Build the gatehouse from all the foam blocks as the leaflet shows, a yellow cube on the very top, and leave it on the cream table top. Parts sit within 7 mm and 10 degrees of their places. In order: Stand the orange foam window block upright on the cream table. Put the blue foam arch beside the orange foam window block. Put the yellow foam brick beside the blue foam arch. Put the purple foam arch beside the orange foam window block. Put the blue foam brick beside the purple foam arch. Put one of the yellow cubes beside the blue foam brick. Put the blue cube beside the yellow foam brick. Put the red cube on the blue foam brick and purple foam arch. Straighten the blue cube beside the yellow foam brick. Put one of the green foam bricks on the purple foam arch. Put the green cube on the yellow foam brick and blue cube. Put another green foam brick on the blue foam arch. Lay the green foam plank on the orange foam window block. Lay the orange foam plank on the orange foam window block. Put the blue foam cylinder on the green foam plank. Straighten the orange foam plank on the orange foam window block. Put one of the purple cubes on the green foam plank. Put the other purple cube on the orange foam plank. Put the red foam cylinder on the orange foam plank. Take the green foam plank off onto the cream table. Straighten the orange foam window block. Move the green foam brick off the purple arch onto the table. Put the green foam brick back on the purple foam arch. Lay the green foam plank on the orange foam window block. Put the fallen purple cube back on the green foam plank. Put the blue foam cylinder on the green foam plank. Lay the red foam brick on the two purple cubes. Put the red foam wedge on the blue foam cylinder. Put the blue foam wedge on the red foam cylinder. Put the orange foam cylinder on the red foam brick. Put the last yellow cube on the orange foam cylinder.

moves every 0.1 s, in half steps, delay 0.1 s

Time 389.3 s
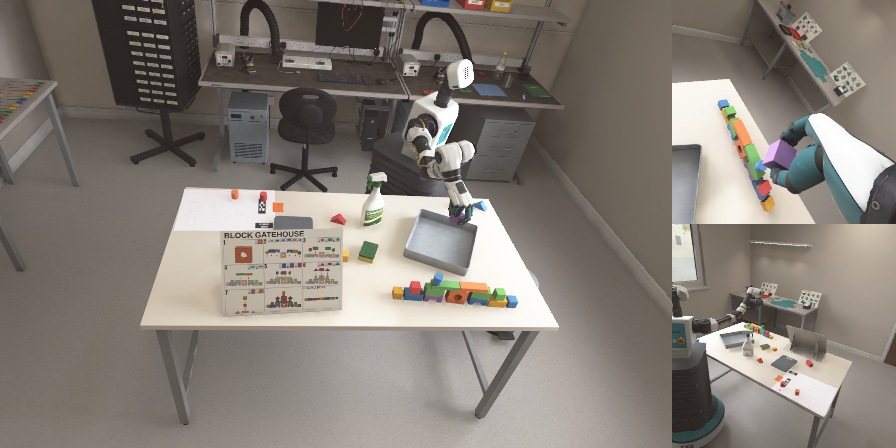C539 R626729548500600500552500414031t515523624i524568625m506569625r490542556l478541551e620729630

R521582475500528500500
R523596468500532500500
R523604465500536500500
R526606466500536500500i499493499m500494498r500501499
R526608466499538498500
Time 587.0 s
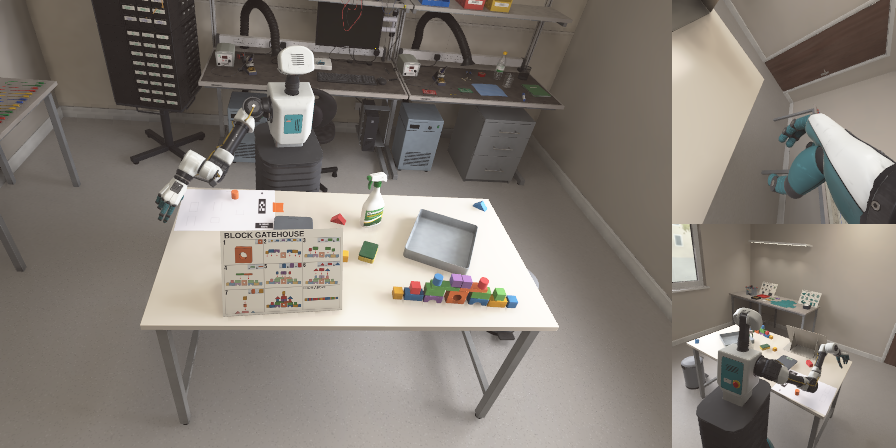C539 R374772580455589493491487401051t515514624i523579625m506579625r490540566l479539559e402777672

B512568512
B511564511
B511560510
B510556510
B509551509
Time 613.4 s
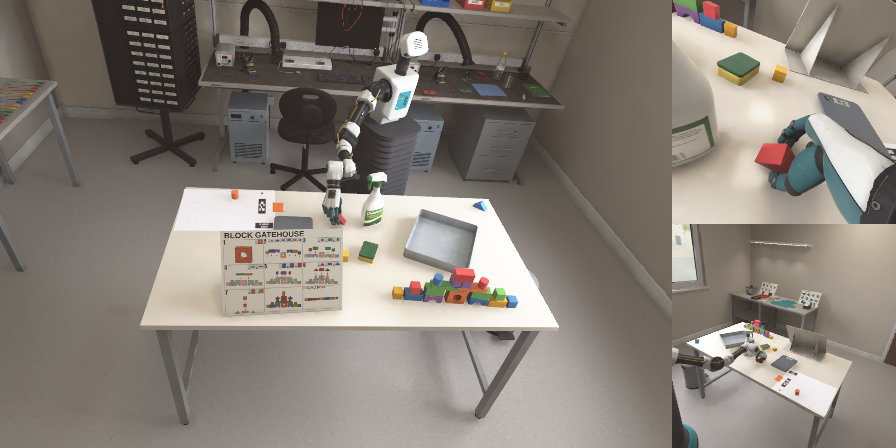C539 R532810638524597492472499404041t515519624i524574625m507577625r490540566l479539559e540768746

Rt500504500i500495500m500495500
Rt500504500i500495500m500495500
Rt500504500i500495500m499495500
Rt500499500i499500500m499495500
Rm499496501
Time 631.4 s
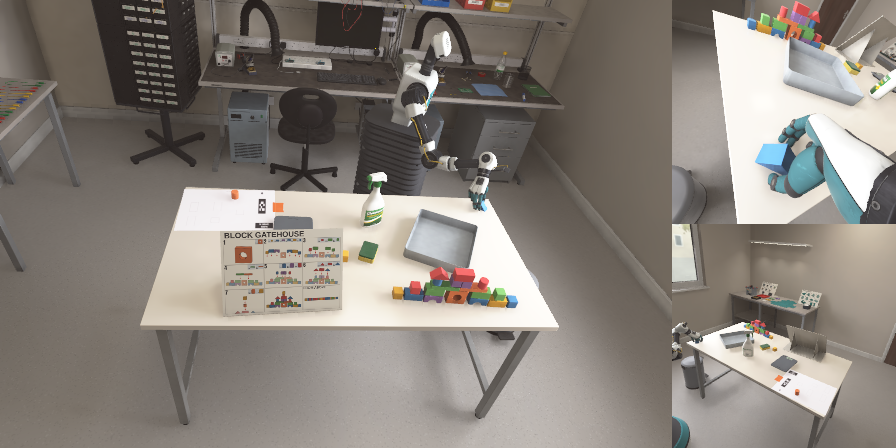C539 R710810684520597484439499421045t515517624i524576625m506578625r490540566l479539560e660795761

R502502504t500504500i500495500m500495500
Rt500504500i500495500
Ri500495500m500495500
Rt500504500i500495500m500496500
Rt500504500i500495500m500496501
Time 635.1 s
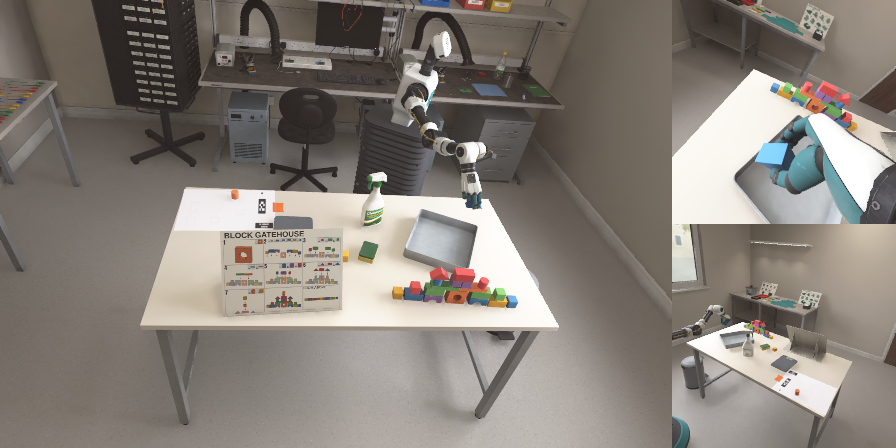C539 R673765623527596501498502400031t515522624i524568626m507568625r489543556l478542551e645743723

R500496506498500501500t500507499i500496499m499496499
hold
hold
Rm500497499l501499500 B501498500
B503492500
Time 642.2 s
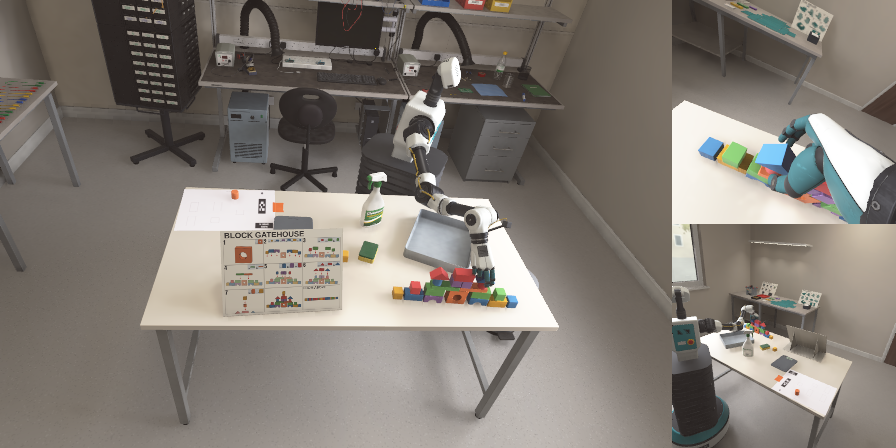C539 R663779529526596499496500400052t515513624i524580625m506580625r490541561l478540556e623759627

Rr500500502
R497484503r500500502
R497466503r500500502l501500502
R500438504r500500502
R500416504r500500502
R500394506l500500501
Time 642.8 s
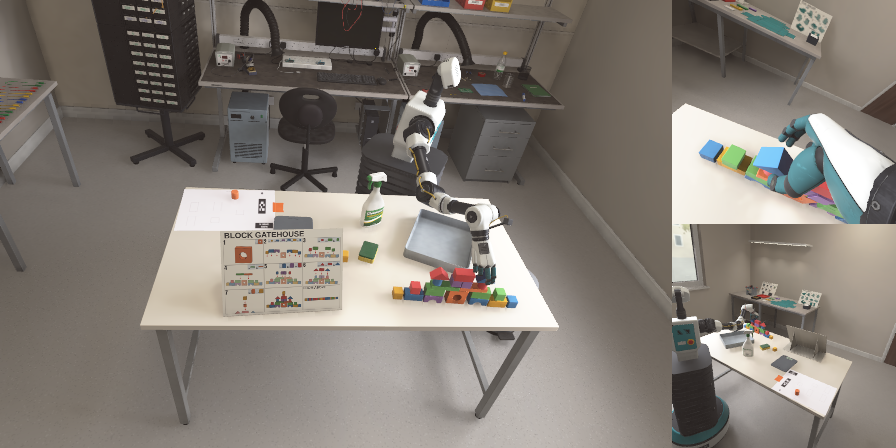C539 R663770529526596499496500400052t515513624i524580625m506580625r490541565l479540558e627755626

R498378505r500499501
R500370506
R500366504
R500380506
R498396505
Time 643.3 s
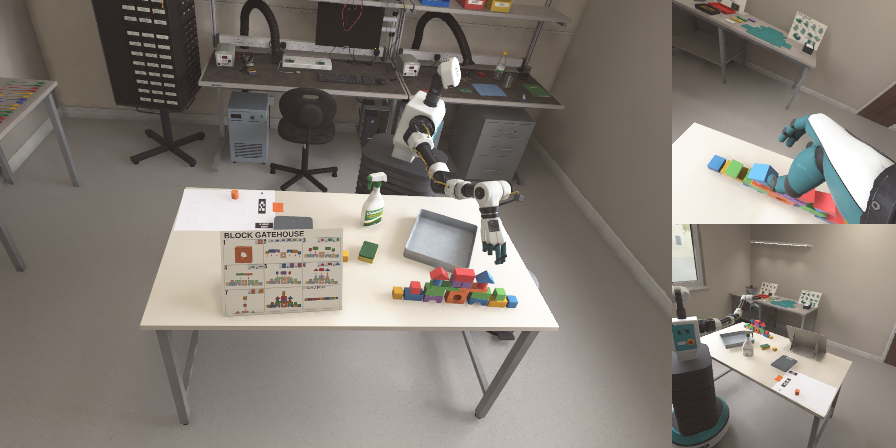C539 R663741529527596499497500400052t515513624i524580625m506580625r490540566l478540559e640732625

R498432505
R498464505
hold
hold
hold
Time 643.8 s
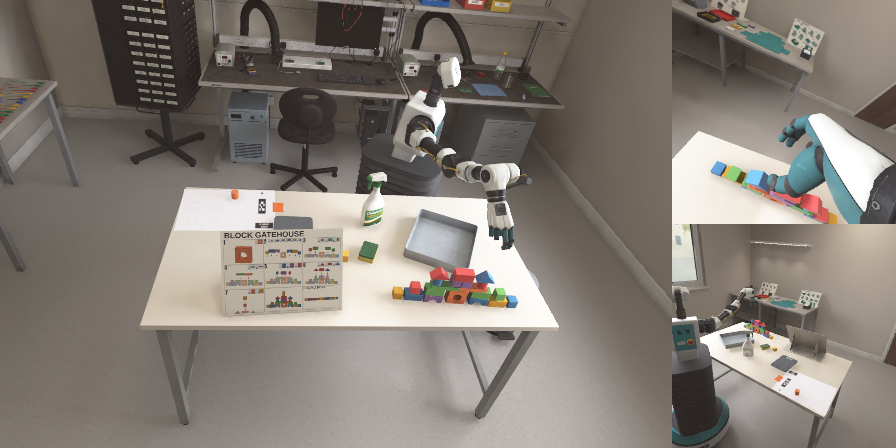C539 R663733529526597499497500400052t515513624i524580625m506580625r490540566l478540559e642721626

B500500499
B497500494
B493499486
B488499476
B484498466
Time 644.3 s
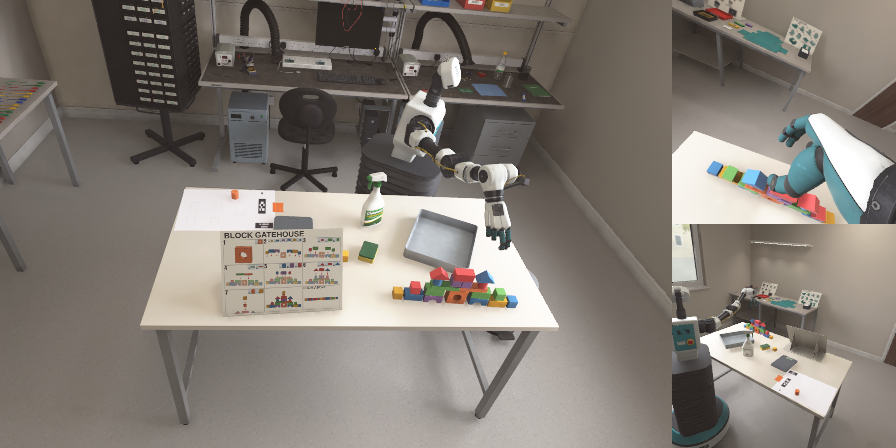C539 R653733529526597498493500400052t515513624i524580625m506580625r490540566l478540559e635721627

B479498457
B475498450
B472499442
B469498434
B466498429
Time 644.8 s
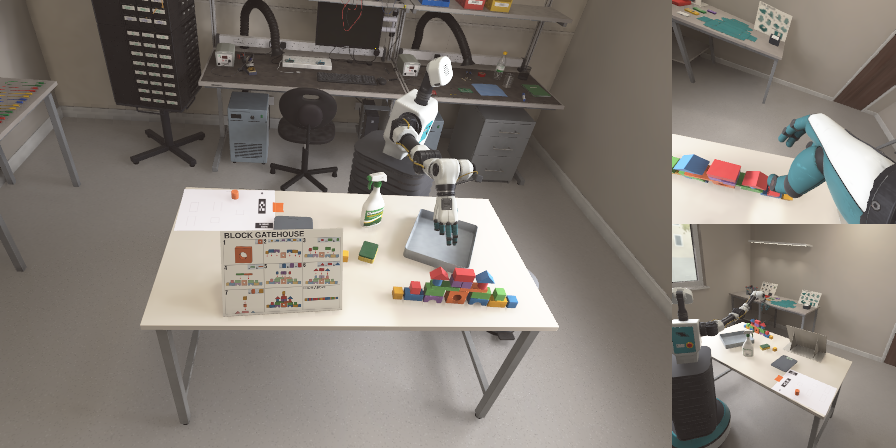C539 R605733532525597494476500403052t515513624i524580625m506580625r490540566l478540559e599721633

B463498425
B461498421
B460498417
B459499415
B458499414
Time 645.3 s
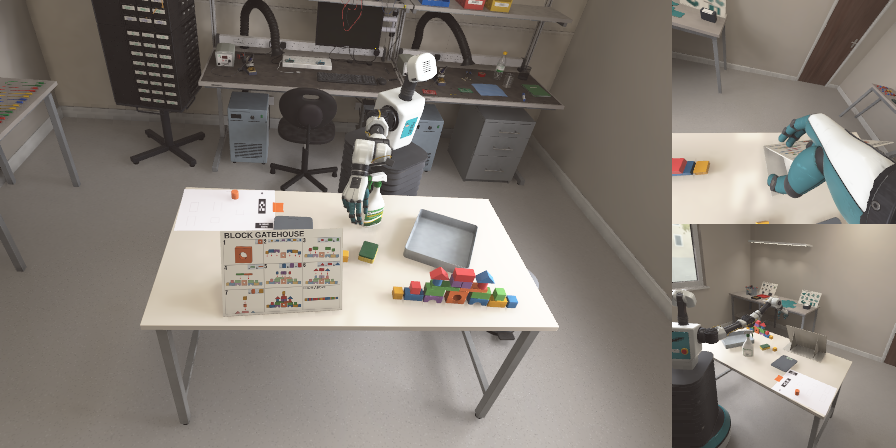C539 R527733555523596487450500413052t515513624i524580625m506580625r490540566l478540559e549721654

B458499415
B460498417
B461498419
B464498424
B465499428
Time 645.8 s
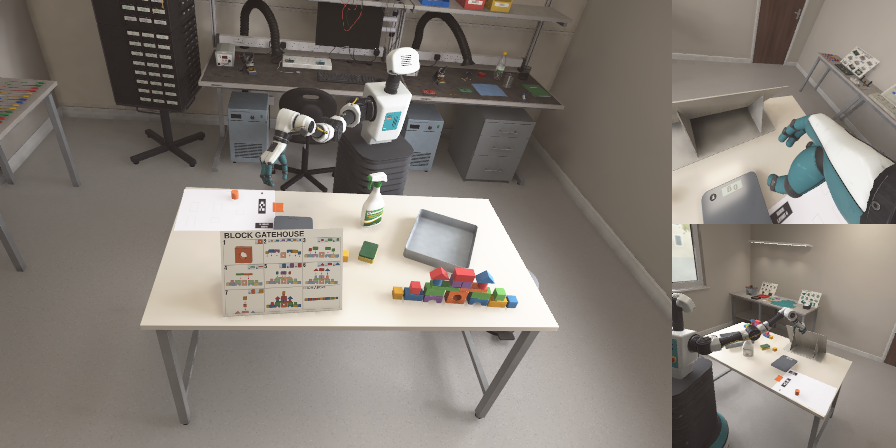C539 R450733609518596480425500434052t515513624i524580625m506580625r490540566l478540559e506721691

B468499433
B471498440
B475498447
B479498456
B482499464
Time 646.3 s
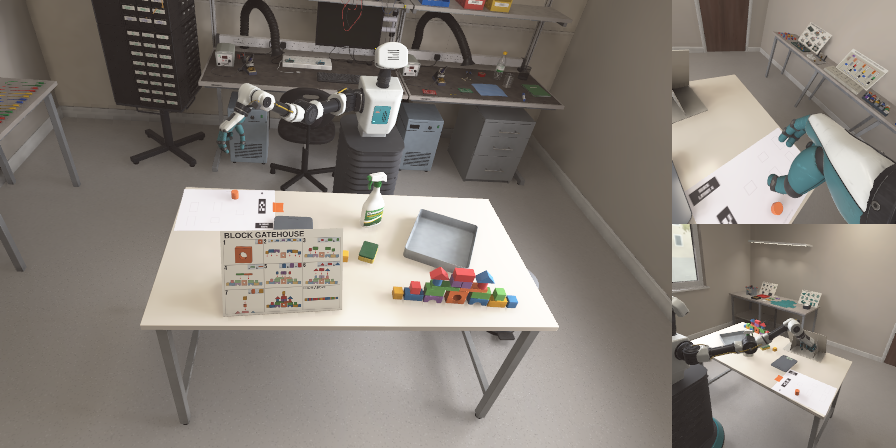C539 R411733655513596477413500451052t515513624i524580625m506580625r490540566l478540559e483721723

B487499474
B492499483
hold
hold
hold
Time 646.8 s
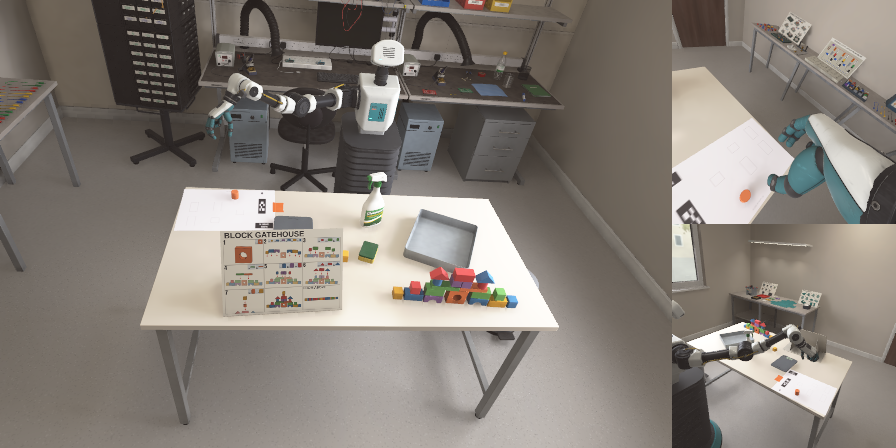C539 R403733668512596476410500456052t515513624i524580625m506580625r490540566l478540559e478721733

hold
hold
hold
hold
hold
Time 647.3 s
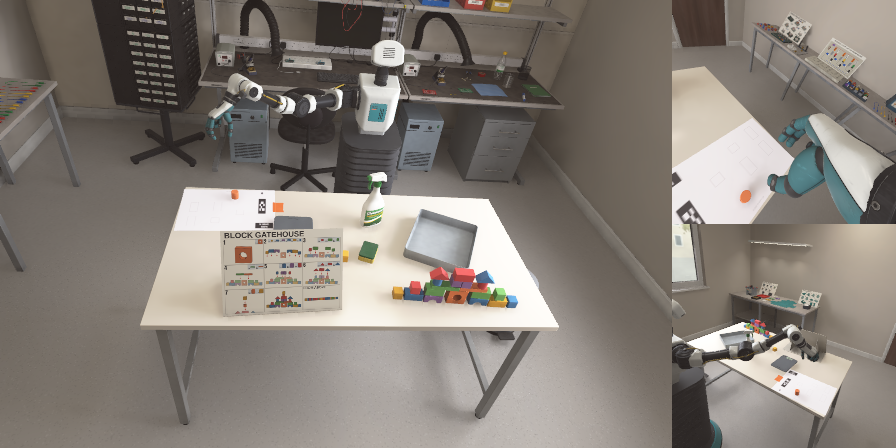C539 R403733668512596476410500456052t515513624i524580625m506580625r490540566l478540559e478721733

R510522503502500502500t500501500i500499500
R514550503506502503500m500499500
R518582502510502503500
R520596502512502505500
R522606502512502505500
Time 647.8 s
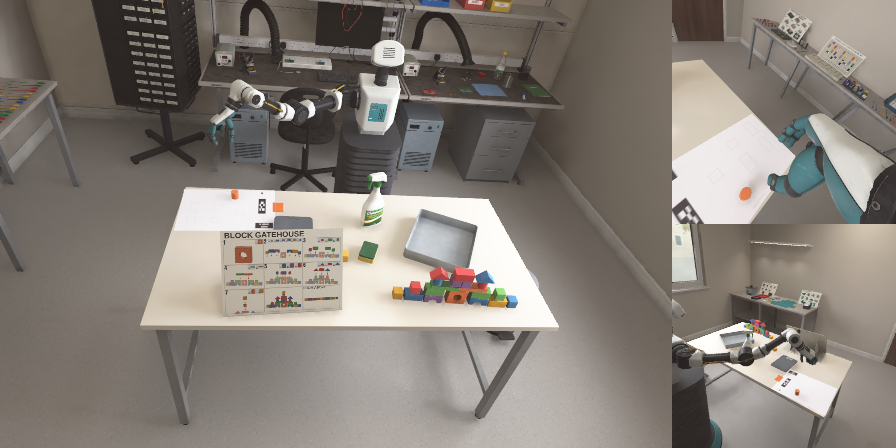C539 R405744668509598480410500457050t515514624i524579625m506579625r490540566l478540559e476738734

R522608502512502505500
R522606500512502505500
R522608500512502505500
R522610498512502505500
R522610500512504505500
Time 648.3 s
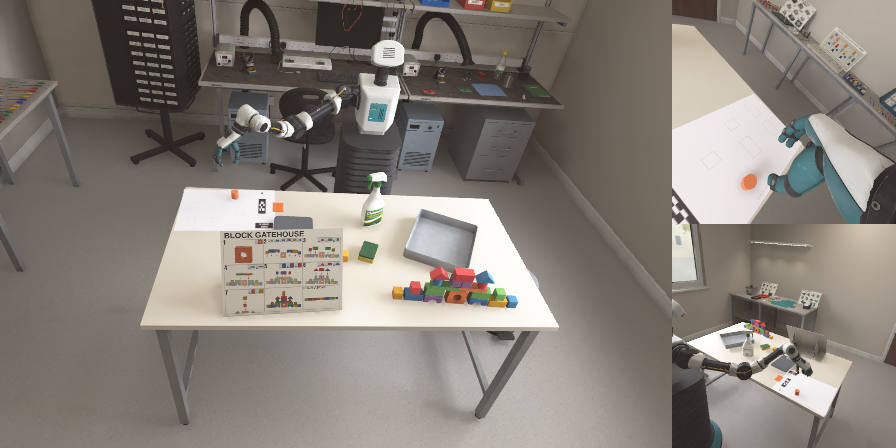C539 R409770668504599490409500459050t515514624i524579625m506579625r490540566l478540559e476758740

R522604500512502505500
R520594500512502505500
R516576500510502505500
R514556501
R508528503504502502500
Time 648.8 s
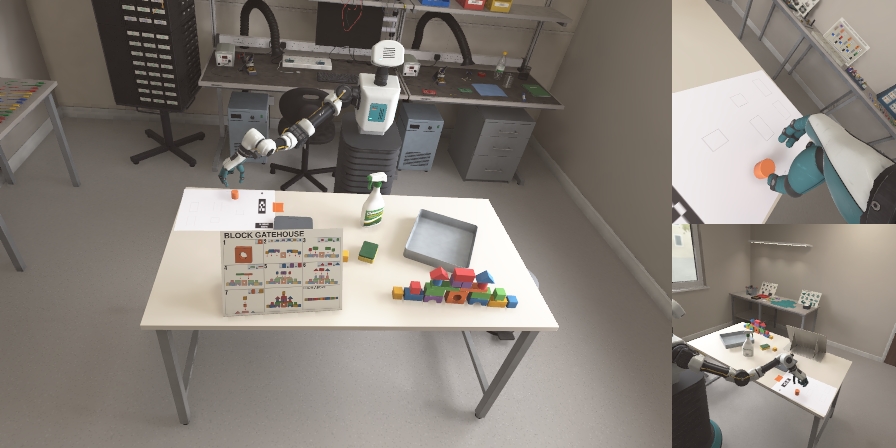C539 R413795667500600499408500461050t515514624i524579625m506579625r490540566l478540559e480768742

R504508504
R502496502500500500500
hold
hold
hold
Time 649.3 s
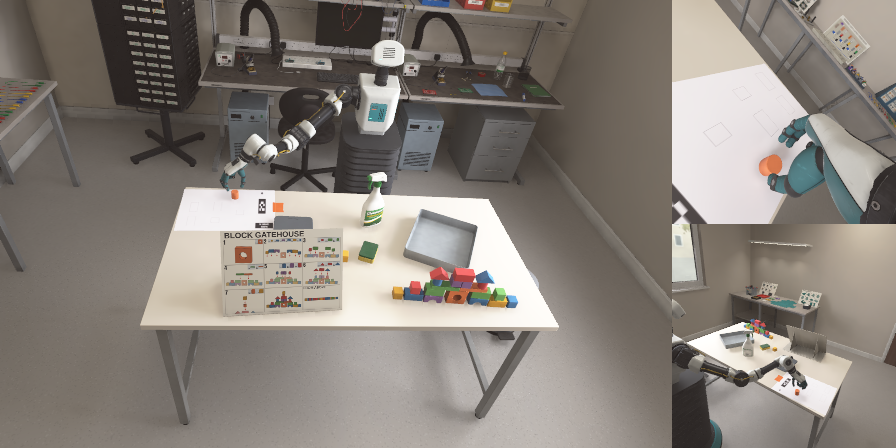C539 R413796667500600500408500461050t515514624i524579625m506579625r490540566l478540559e481769742

R499516512
R498538518
R498552518
R499546510
R501538506
R504528504
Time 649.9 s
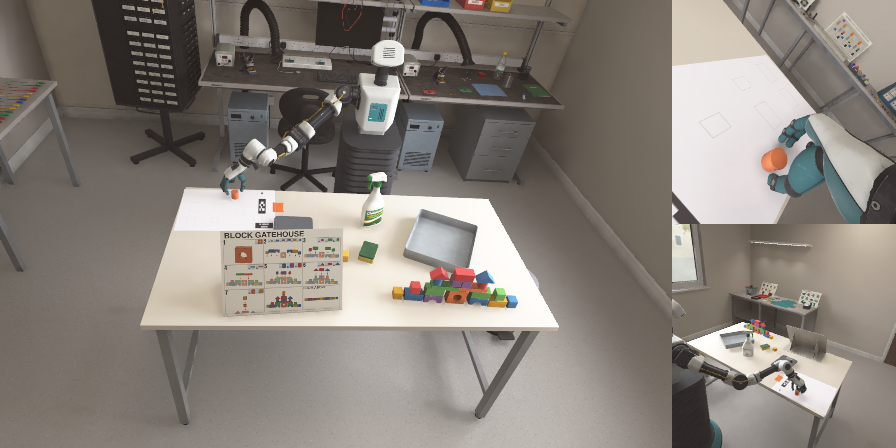C539 R412807670500600500408500461050t515514624i524579625m506579625r490540566l478540559e480773746

R504514504
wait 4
R502494502
hold
R502494502
hold
hold
Rt500505500i500495500m500495500
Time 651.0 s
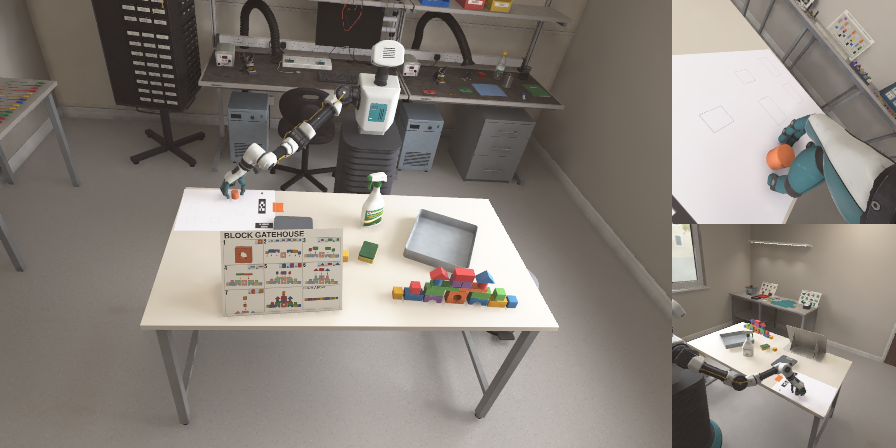C539 R412809670500600500408500461050t515514624i524579626m506579625r490540566l478540559e480773746

hold
Rt500505500i500495500m500495500
Rt500504500i500495500m500495500
Rt500504500i500494500m500495500
Rt500504500i500494500m500495500
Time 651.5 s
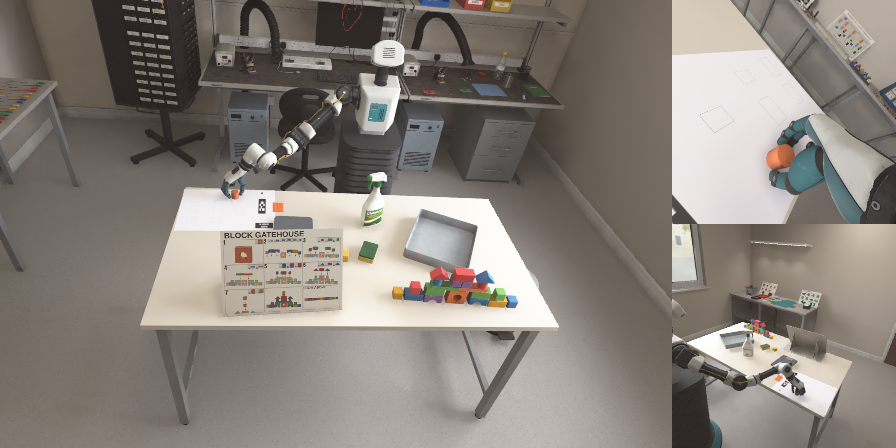C539 R412809670500600500408500461035t515521625i524571626m506571625r490540566l478540559e480773746

Rt500504500i500494500m500495500
Rt500505500i500494500m500495500
Rt500500499i500499500m500495500
Rm500495500
Rt500505499i499496499m500499499
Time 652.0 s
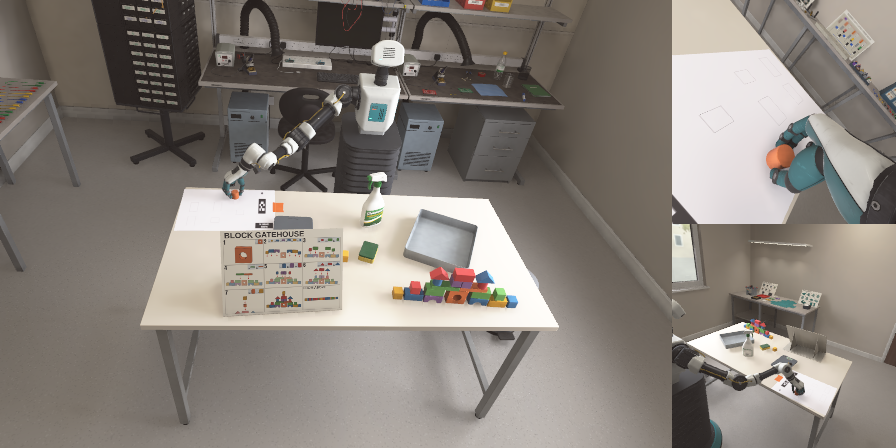C539 R412809670500600500408500461030t515521624i524567626m506564626r490540566l478540559e480773746

Rt501511499i499494499m500499499r500500499l501500499
Rr500500497l501500497
Ri499494499m500497499
R502486502t501510498i499493498r500500497
R502470502r500500497l500500498
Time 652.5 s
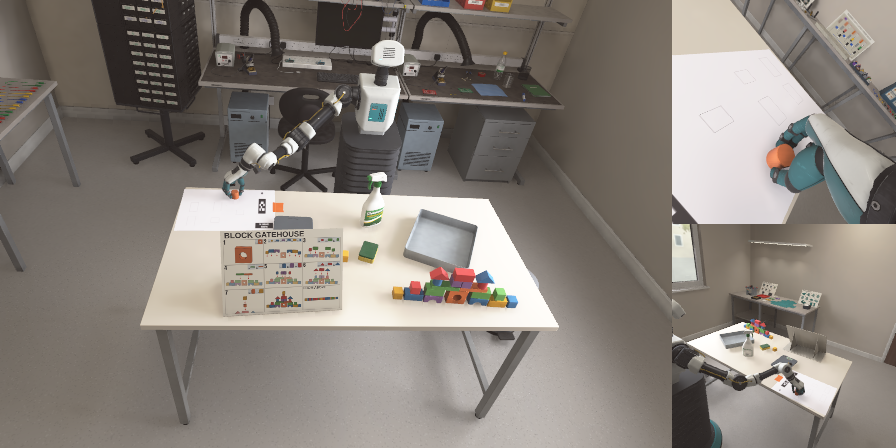C539 R412809670500600500408500461028t515524625i524566626m506565625r490540563l479540556e480773746

R502444502l500500498
R504422502m500496498r500500497l500501498
R504400502t501511498r500501497l501501498
R502382502l501501498
R502374504i499493498r500501498l500501498
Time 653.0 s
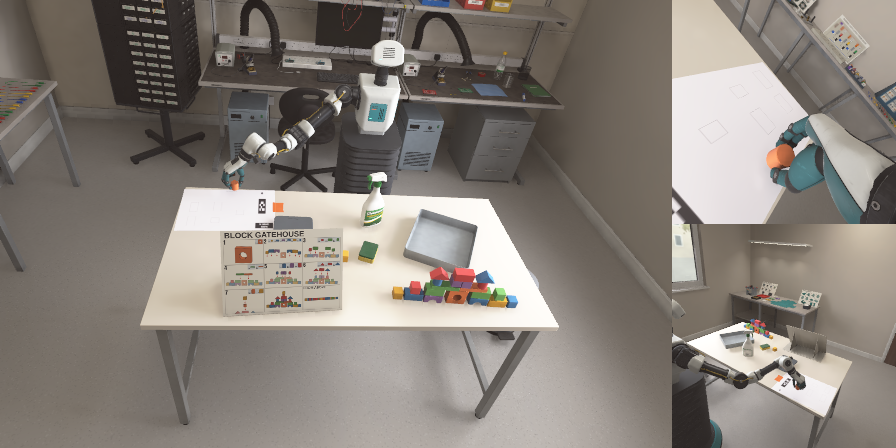C539 R412788669500600500408500461027t514523625i524566626m506565625r490541558l479541553e478767743

R502370502r500501498
R504370502t502512497m500496499l500501499
R504368502r500501499
R504370502r500501499l500500499
R504370502i499492498
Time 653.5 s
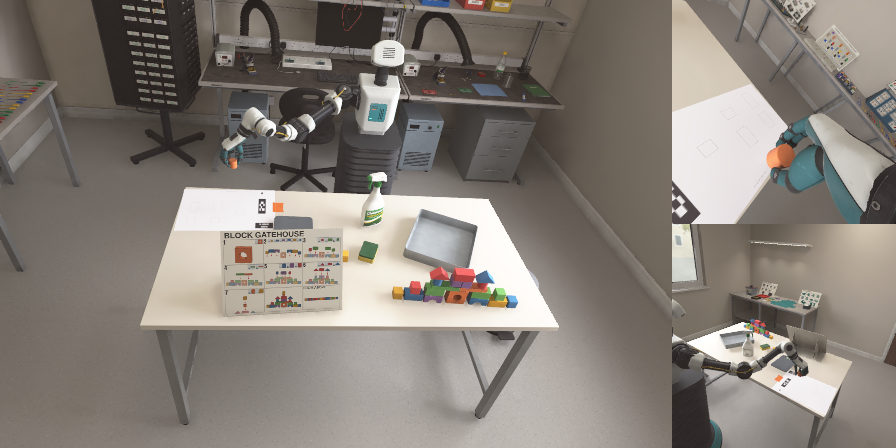C539 R412760669500600500408500461027t515524624i524566626m506565625r490542557l478542551e480751733

R504370502r500501499
R504370502t502513497
R504378504m500495498
R504396504
R504426504502500502500
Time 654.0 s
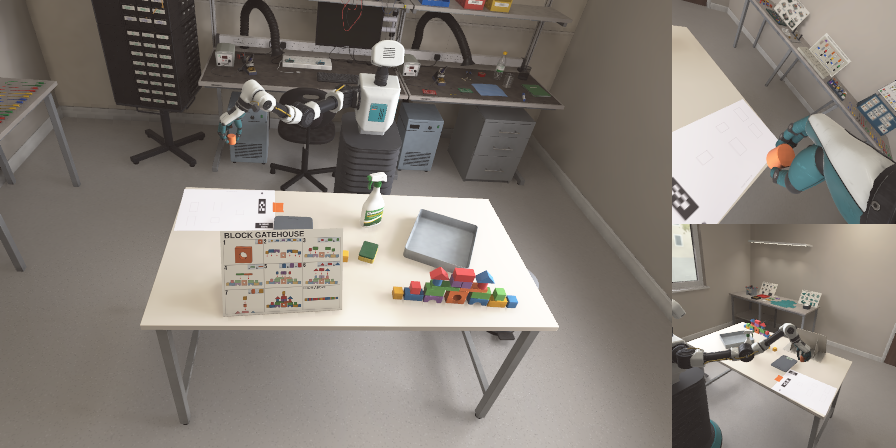C539 R412730669500600500408500461027t515524624i524566626m507565625r490543556l478542551e486724726

R504460502
hold
hold
hold
hold
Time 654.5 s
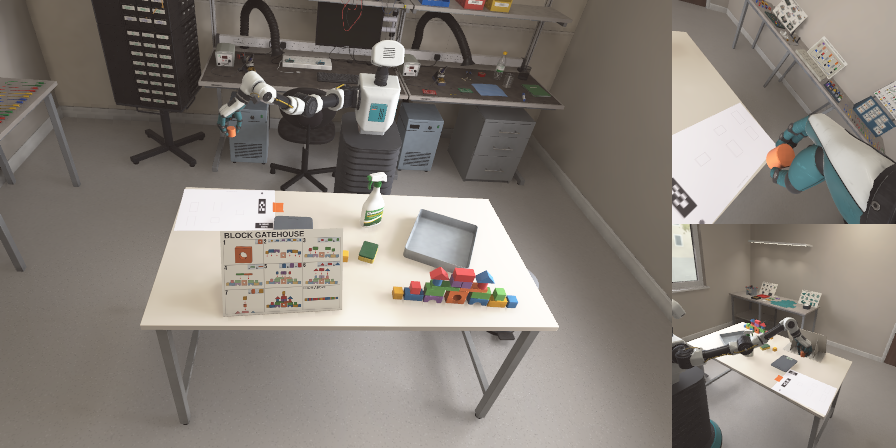C539 R412728669500600501408500461027t515524624i524566626m507565625r490543556l478542551e487717726

hold
R503496506
R505498507
hold
hold
hold
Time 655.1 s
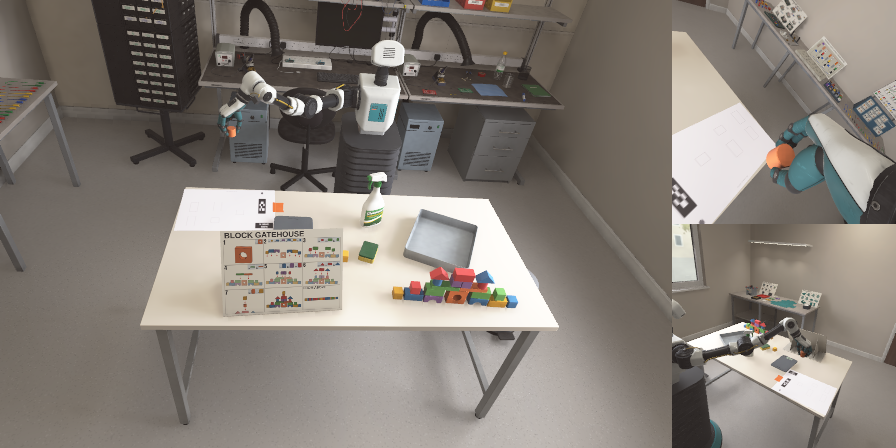C539 R412728669500600501408500461027t515524624i524566626m507565625r490543556l478542551e487718726

hold
B501501504
B504502512
B507503522
B510505532
B513507541
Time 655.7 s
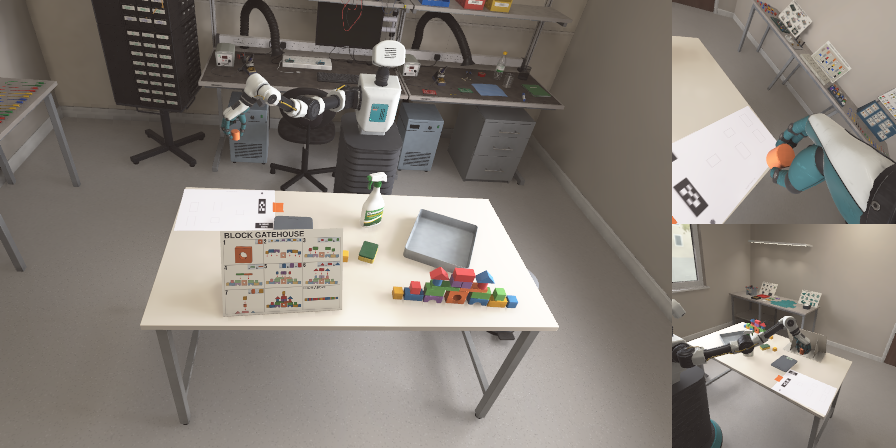C539 R424728655500600501411500454027t515524624i524566626m507565625r490543556l478542551e493718718

B515509548
B517510556
R503496507 B519511563
B521512570
B523513574
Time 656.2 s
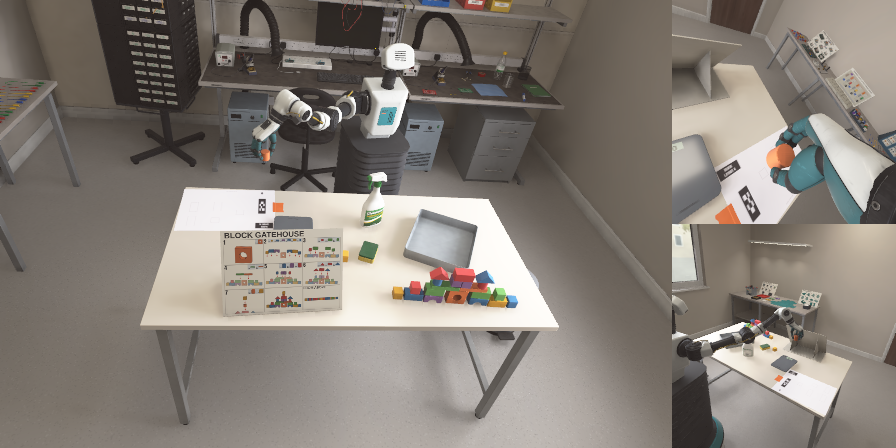C539 R462728619500600501421500438027t515524624i524566626m507565625r490543556l478542551e519718693

B524514579
B525515582
B525515584
B526515585
Rt503513498i498491498 B526515585
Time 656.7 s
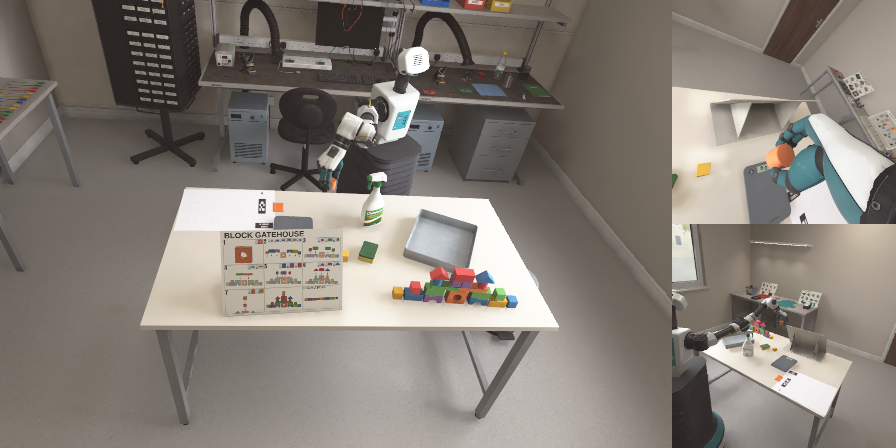C539 R531728581499600501443500418027t515524624i524566626m507565625r490543556l478542551e564718668

B525515584
B525515583
B524515580
B523514576
B521512569
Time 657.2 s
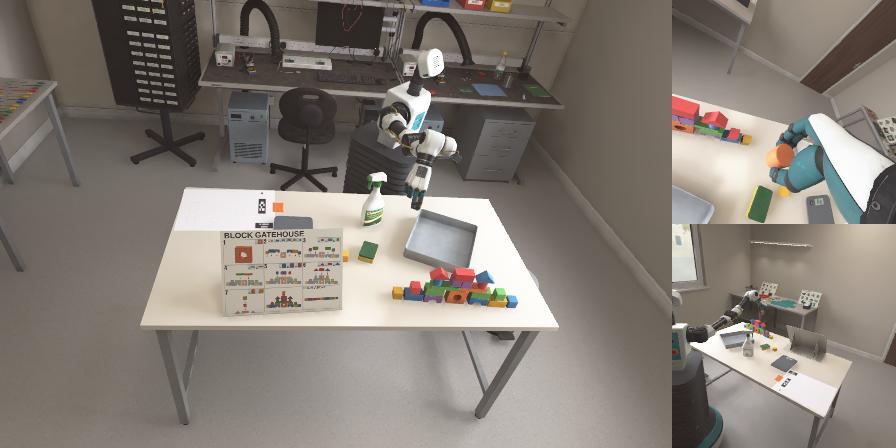C539 R608728564499600500470500405027t516524625i524566626m507565625r490543556l478542551e613718658

R497496507499500498500 B519511563
B517510557
B515509550
B513507541
Rt501513497m499496499 B510505532
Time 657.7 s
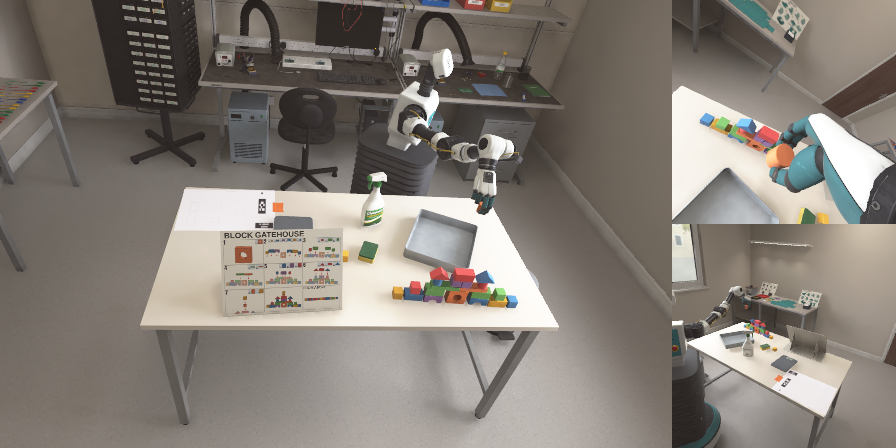C539 R664728567500600500490500400027t516524625i524566626m507565625r490543556l478542551e647719659

B507503523
B504502514
R493496505
hold
hold
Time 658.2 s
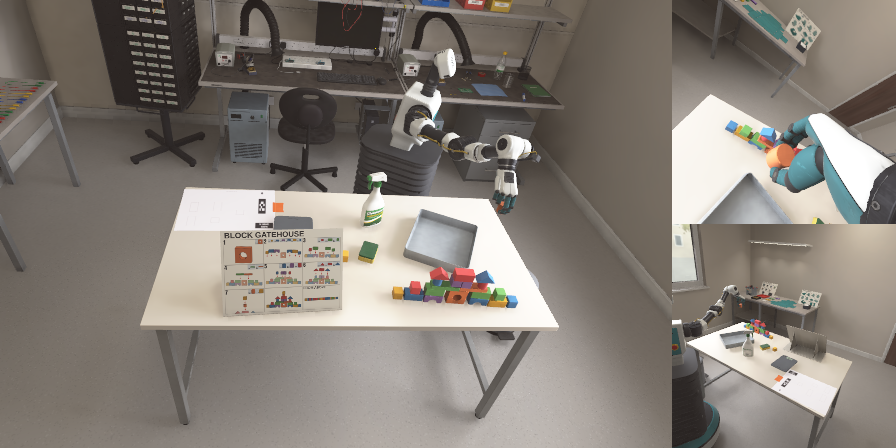C539 R672728568500600500494500400027t516524625i524566626m506565625r490543556l478542551e655719660

hold
hold
Rt500513497i499491497
hold
hold
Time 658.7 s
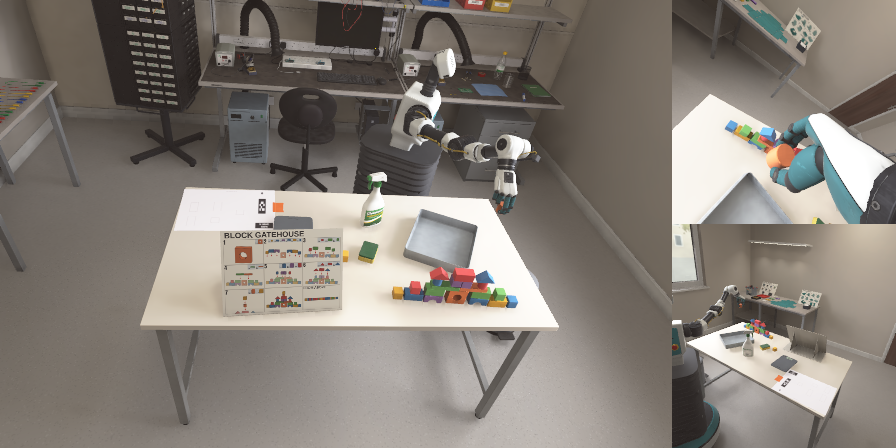C539 R672728568500600500494500400027t514524625i524566626m506565625r490543556l478542551e655719660

B501498500
B506490499
B514476497
B521463495
B525456494
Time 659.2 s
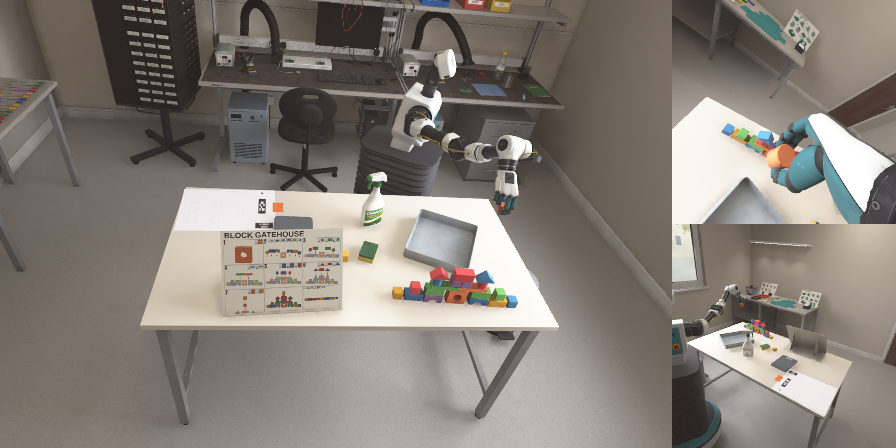C539 R671727559500600499493499400027t514524625i524566625m506565625r490543556l478542551e655718650

B526455494
B522462495
B514475497
hold
hold
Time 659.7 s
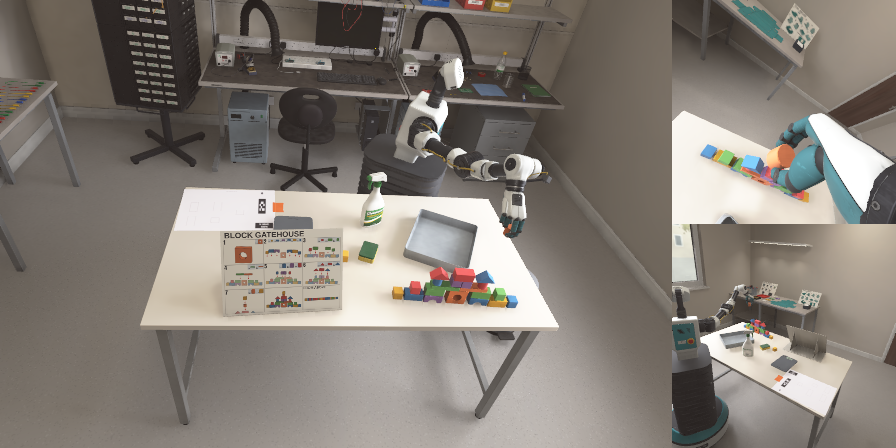C539 R670728538500600500491500400027t514524625i524566625m506565625r490543556l478542551e655719631

hold
hold
hold
hold
hold
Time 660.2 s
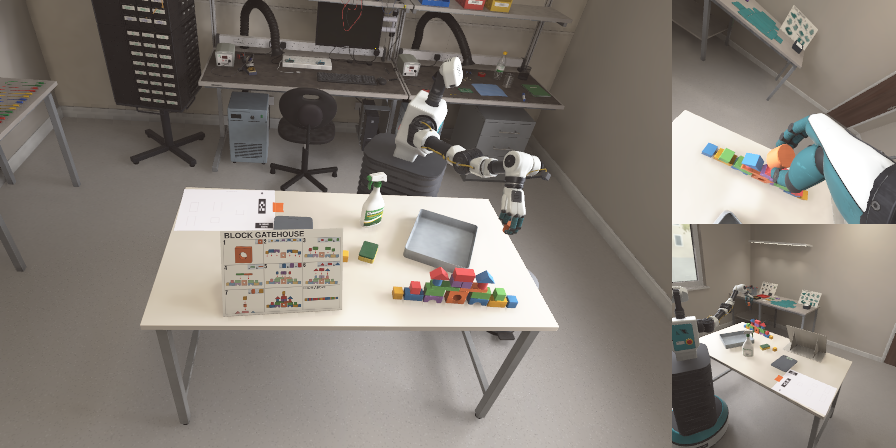C539 R670728539500600500491500400027t514524625i524566625m506565625r490543556l478542551e654718631

hold
R499494509t503513497
hold
hold
R482518499
